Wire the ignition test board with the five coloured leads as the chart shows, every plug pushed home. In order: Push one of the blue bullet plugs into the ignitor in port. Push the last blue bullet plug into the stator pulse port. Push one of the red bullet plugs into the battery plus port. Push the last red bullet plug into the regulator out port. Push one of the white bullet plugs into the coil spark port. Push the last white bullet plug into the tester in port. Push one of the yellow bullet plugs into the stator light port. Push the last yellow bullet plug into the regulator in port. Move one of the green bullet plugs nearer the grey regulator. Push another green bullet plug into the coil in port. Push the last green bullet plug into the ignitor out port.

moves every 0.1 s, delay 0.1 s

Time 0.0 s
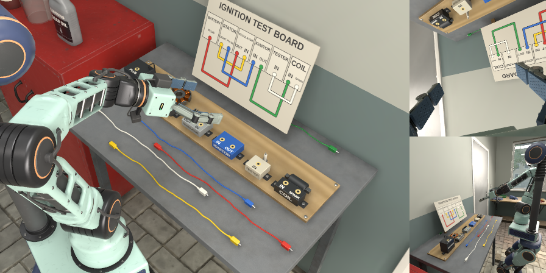C547 R501698459583545533458510590138e430628358

hold
R500501500
R501503499501502502500
R503508498502505505500
R505514497503509509500
R506520496505513512500
R507525495506516514500
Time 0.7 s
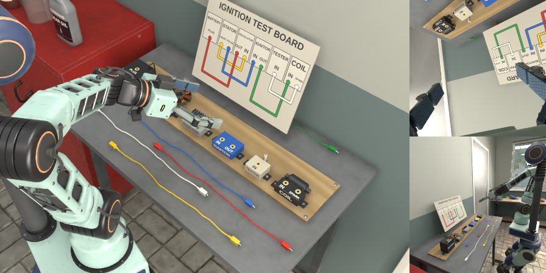C547 R502703458581552527467503594138e431626363

R506529494507520516500
R505532493508524518500
R504536492509527519500
R502538493510531519500
R501538495508532517500
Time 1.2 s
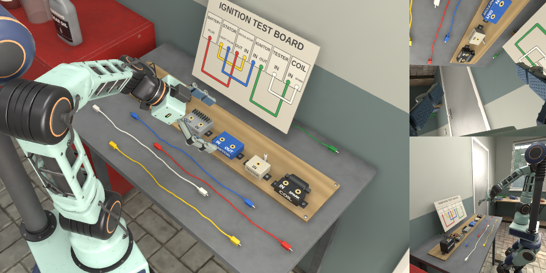C547 R505718455570571507506485599138e434623378

R501536497506531514500
R501535499503529511500
R501532499499526507500
R503530500494520503500
R504527501491514499500
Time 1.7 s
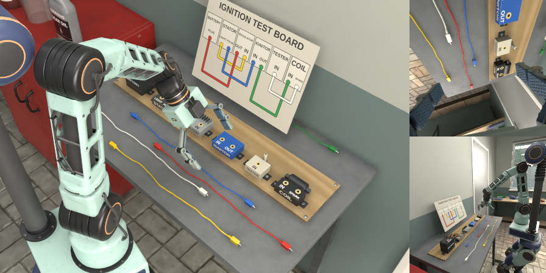C547 R506738453546585477565485575138e445625409

R505524502488509496500
R506521503486505494500
R506518504485502493500
R506517505486501492500
R506517506487499492500e507526540
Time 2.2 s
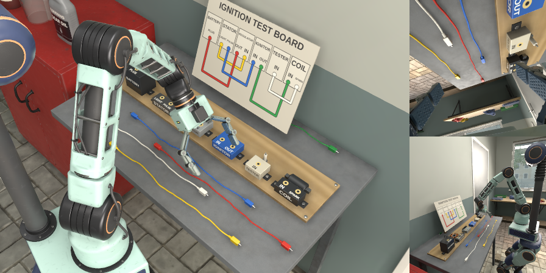C547 R509750455549572451573496568138e451637436

R505516505488499492500e507526535
R503514505490499492500e505526531
R502513506491498492500e502525527
R502512505492498493500e501523523
R502511503494499494500e501520519
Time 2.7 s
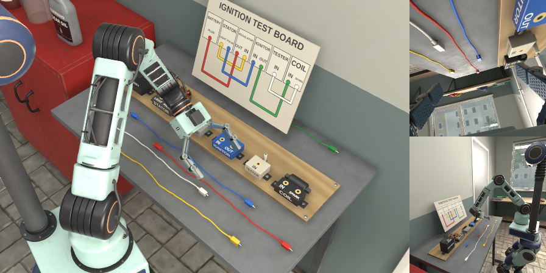C547 R511758458559553439572500569138e454651452

R501509503495499495500e500516515
R500506502496499497500e500512511
R500504502498499498500e500507507
R500502501
hold
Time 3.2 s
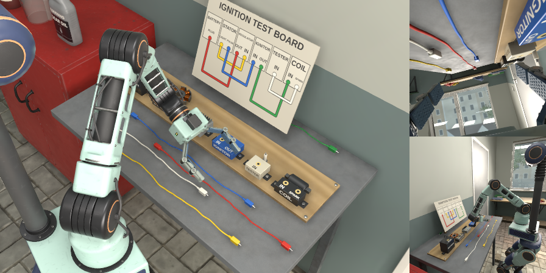C547 R511762459563544436571500570138e454657458

hold
R502502498500500500460
R505504495500500500460
R506504494500500500460
R506504495500500500460
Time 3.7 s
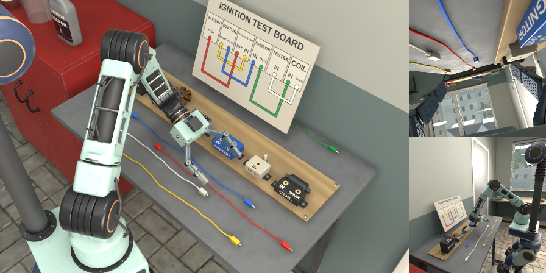C547 R513763458563544436571500571120e455657458

R505504495500500500460
R505504494500500500460
R506504494500500500460
R506504495500500500460
R506505495500500500468
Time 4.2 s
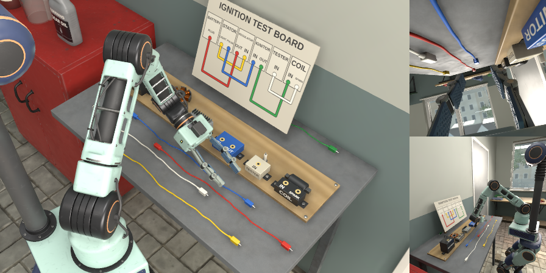C547 R516765455563544436571500571041e457658458

R505504495
hold
R500501499
hold
R500500500
R501500499
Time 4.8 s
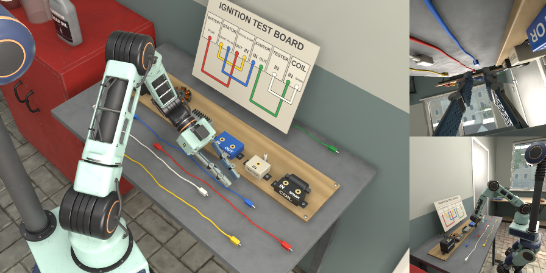C547 R517766453563544436571500571024e458659458

R506502494500499500500
R512503487
R518505481500499500500
R520507478500499500500
R518508481
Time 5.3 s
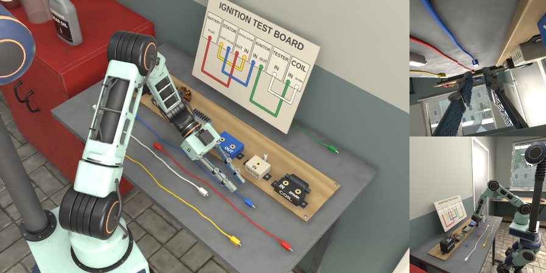C547 R523768447564544437570500571024e461658457

R514510484500499500500
R510511489
R506510494
R503507498
R501504500
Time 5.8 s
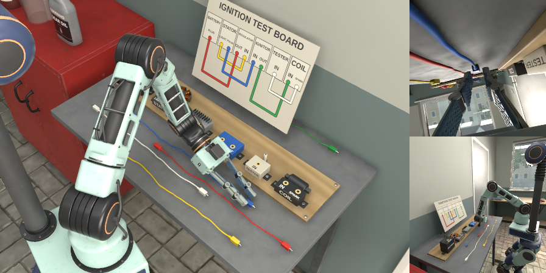C547 R528773440565544438569500572024e464661458

hold
hold
R500500500500500500476
hold
hold
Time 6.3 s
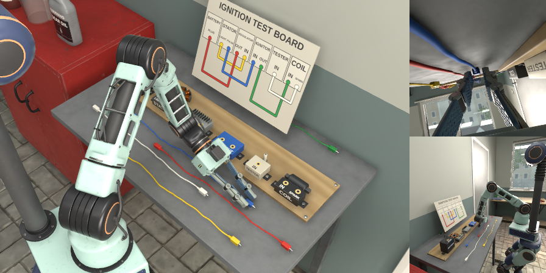C547 R529774441565544438569500572014e464662459

hold
hold
hold
hold
hold
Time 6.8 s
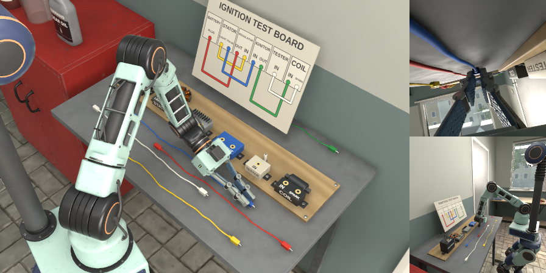C547 R529774441565544438569500572012e464662459

R499490501502501500500
R498480503504503500500
R496476505509507501500
R495478508513510501500
R493480511515511501500
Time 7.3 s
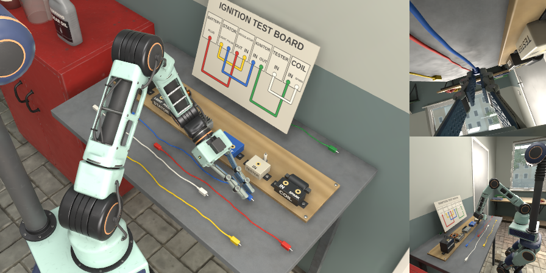C547 R527765443559552438575492565012e463652450

R492482512516511500500
R492485512516511500500
R491486514516511501500
R489488515516512501500
R488490516516512501500
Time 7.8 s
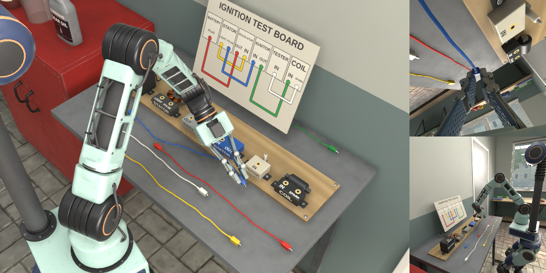C547 R523757449548568445586477546012e461643440

R488492517516511501500
R488493517516511501500
R487494517516511501500
R487494518516511501500
R487493517516511501500
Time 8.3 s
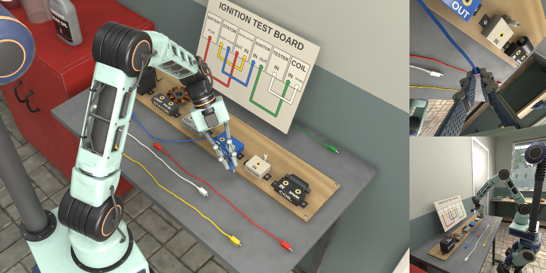C547 R515753460536585461593467515012e459635430

R487494517515511502500
R487494518516511502500
R487494518516511501500
R487495517516511501500
R488496517516511501500
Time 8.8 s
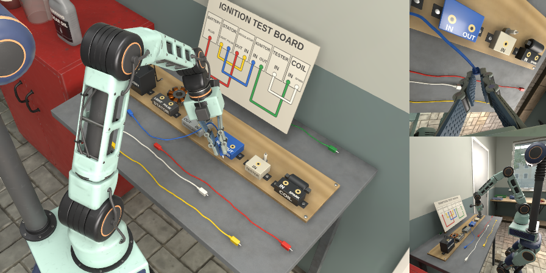C547 R509750468529593478594468488012e456631423

R491497517516511501500
R494498517516511501500
R496500516516511501500
R499501516517512501500
R501502516517511501500
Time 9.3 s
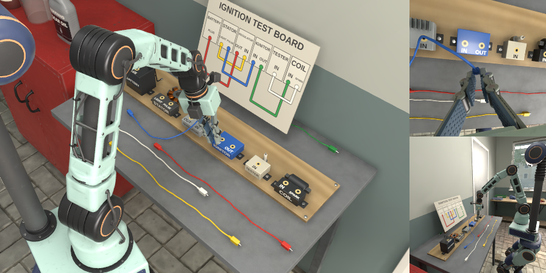C547 R505749478525597504588478458012e453628416

R503504516516511501500
R505506516516511501500
R508507516516511500500
R510508514515510500500
R510508512513509501500
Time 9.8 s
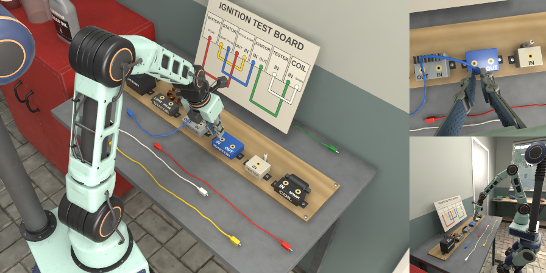C547 R508753486528593526577495437012e454628415

R507505508508505500500
hold
hold
R500500499500500500500
hold
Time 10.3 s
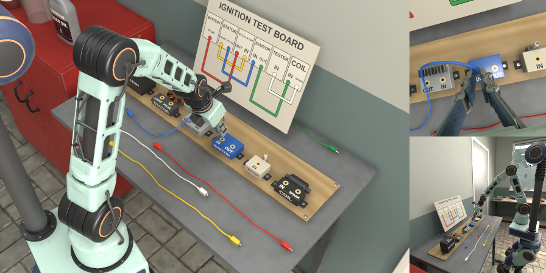C547 R510754488529590531574499433012e455628416

hold
R499505501
R498510501501500500500
R498512501
R499511500
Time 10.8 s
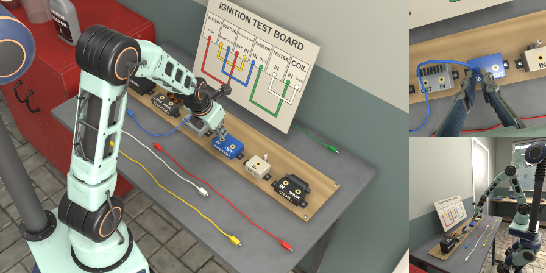C547 R510758489529590532574500433012e456629418

R500510500
R501507501
R501505502
R501504502
R500505501
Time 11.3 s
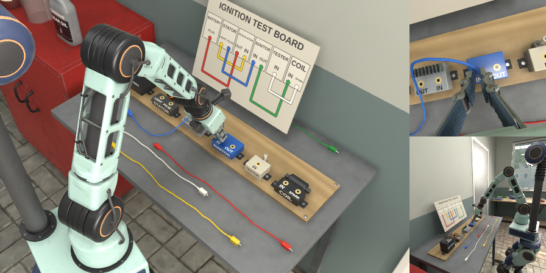C547 R510761489529590532574500433012e457631421

R500507499
R500509499
R500512499
R500514499
R500515500
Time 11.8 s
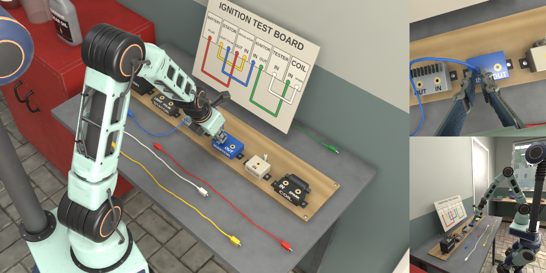C547 R510763489530589533574501433012e457632423

R500512499
hold
R500508499
R500503500
R500501500
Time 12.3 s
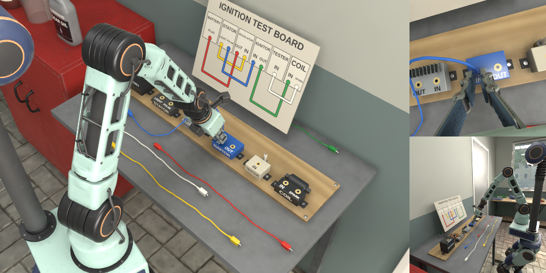C547 R510763489530590533574500433012e457632423

R500500500
R500499499
hold
hold
R500499499500500500512
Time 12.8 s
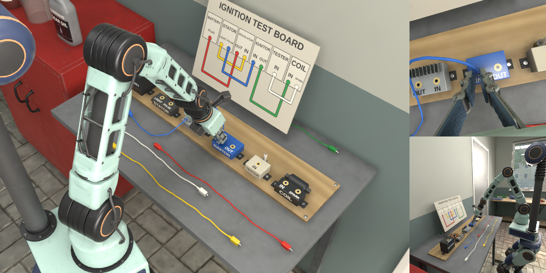C547 R510763489529590532574500433012e457632423

hold
hold
hold
R497495498
R493486492
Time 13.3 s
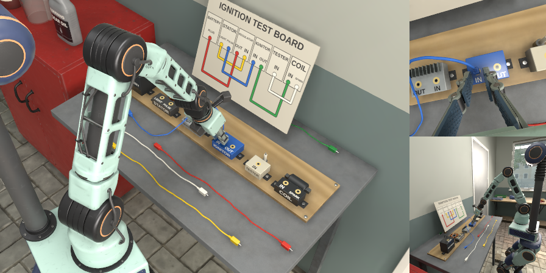C547 R510762489529590532574500433024e457631422

R489480487500502502500
R488481486500505507500
R489483487499508512500
R489484487499510514500
R488487490500511515500
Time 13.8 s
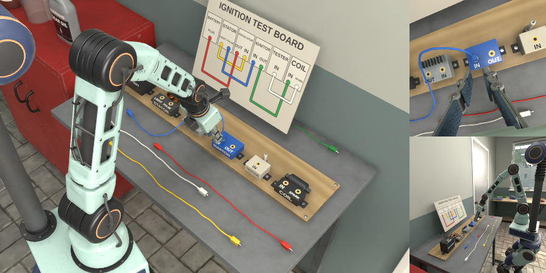C547 R504752482519594529566510425024e454626409

R488489494500511516500
R488491498499511517500
R486494502499511517500
R483495506499511516500
R482497510500511515500
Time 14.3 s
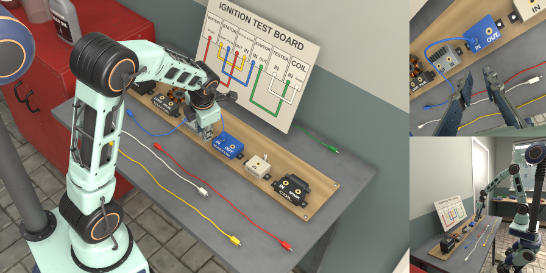C547 R497748481499596527545524414024e455626407

R481499514500511516500
R482500516499511516500
R482500517499512516500
R482501516500511515500
R482501516500511515500
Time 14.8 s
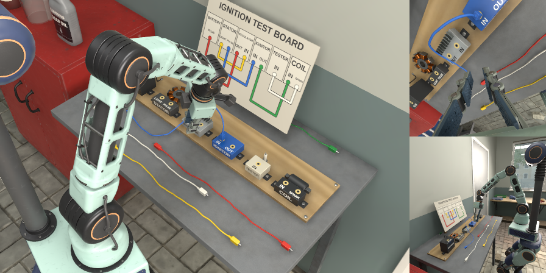C547 R487747488477593528517532407024e461629412

R482501516500512516500
R483501516500511516500
R483502515500511516500
R483503515500511515500
R482503515500511515500
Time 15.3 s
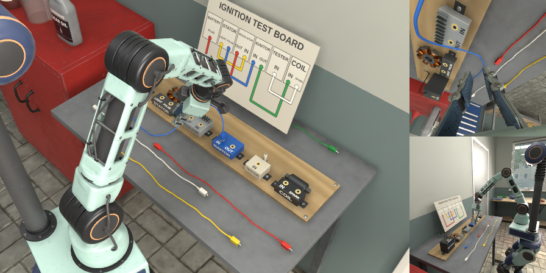C547 R476748498456583535485532406024e469633418

R482504515500512516500
R484506513500512516500
R485508511500511515500
R485510511500511515500
R485512510500512516500
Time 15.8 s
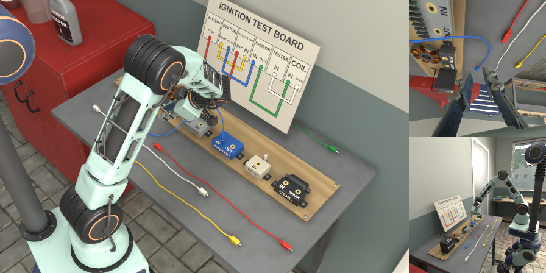C547 R468751505444570544460524412024e475638422

R486514508500512516500
R488515507500511515500
R488517506500511515500
R490518505500511514500
R490519502499510514500
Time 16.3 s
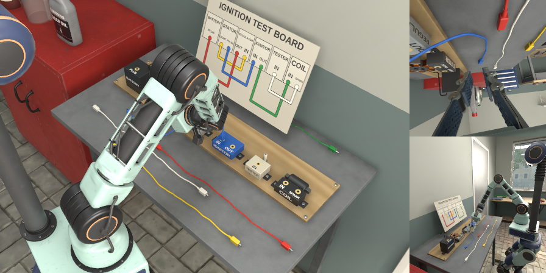C547 R461759509437553557437508423024e487647425

R493514501499508510500
R497507501500504505500
hold
R500500500
hold
R495501503500501500500
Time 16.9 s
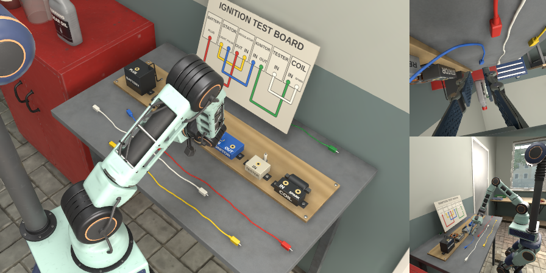C547 R459764510436545563430500429024e494654427

R488503508500503500500
R479505514500506500500e494501508
R473506519500509500500e492502512
R467507523500510500500
R466508523500510499500
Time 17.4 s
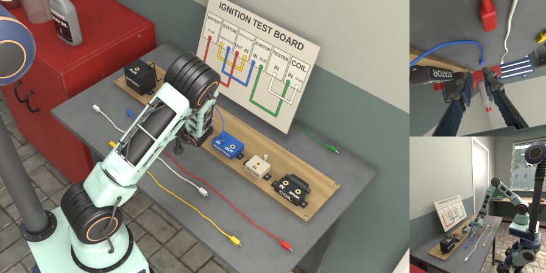C547 R449766517443545569423500436024e492655432

R469509521500509499500
R476510516500507500500
R485511512500505500500
R491512509
R495510505
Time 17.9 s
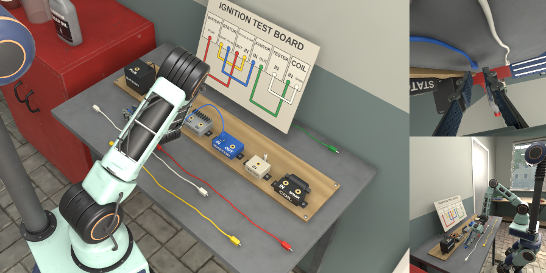C547 R437771526452545575416500446024e488659441

R498506502
hold
R501500500
R501500500500500500476
hold
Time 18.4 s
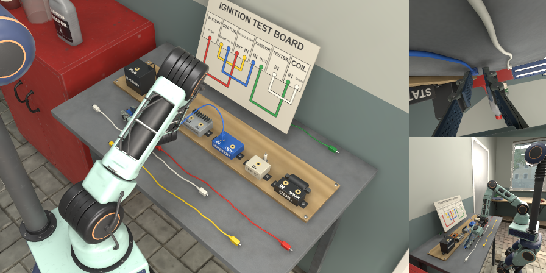C547 R435773527452545575416500446021e487662444

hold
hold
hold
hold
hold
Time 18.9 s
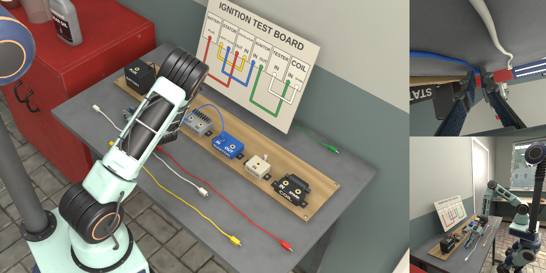C547 R436773527452545575416500446012e487662444

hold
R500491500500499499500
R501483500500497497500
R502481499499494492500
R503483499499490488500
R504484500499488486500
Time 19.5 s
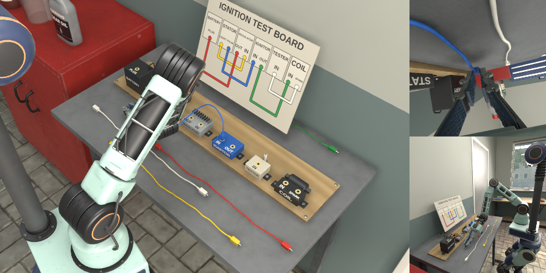C547 R436768527452548573418505443013e485655440

R506485500500488485500
R507486499500488485500
R507487498499488486500
R508488498499488486500
R508489498500488485500
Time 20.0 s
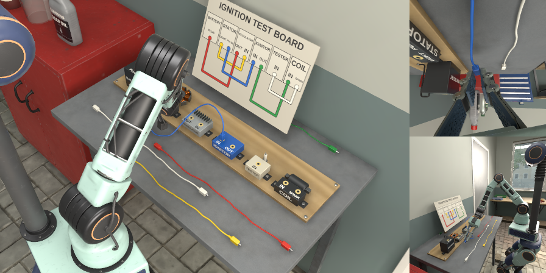C547 R439760526451562561437524426012e477645433

R508490497499488485500
R509490497499488485500
R510492496499488485500
R511493496499487485500
R511493496499488486500
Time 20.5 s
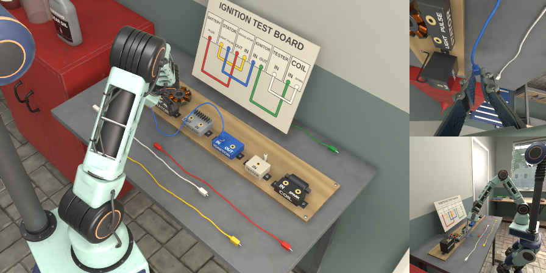C547 R444755524458576550464537414012e466638430

R511494496499488486500
R512494496500488485500
R511495496500488485500
R511496497499488485500
R511497498499488485500
